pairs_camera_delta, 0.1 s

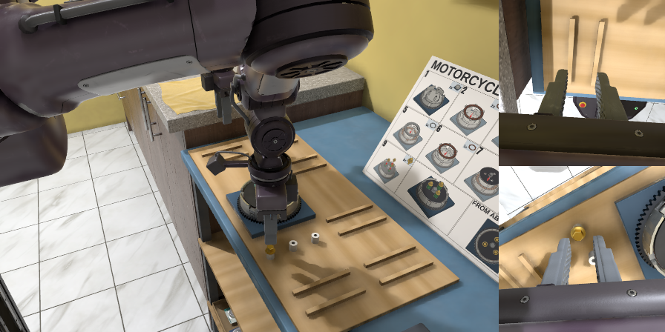R 37 117 747, 3 83 55, -2 -55 83, 24. L -62 -124 1025, 4 84 55, 40 49 -77, 30. Base. Camera 580, -4 -83 -55

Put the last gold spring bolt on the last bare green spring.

R: position x=-1 y=+9 z=+0 rotation rx=-0.5 ry=-15.6 rz=-10.8 | L: position x=+0 y=+0 z=+0 rotation rx=+0.1 ry=+0.0 rz=+0.0 | base forward=+0 left=+0 turn_left=+0.0
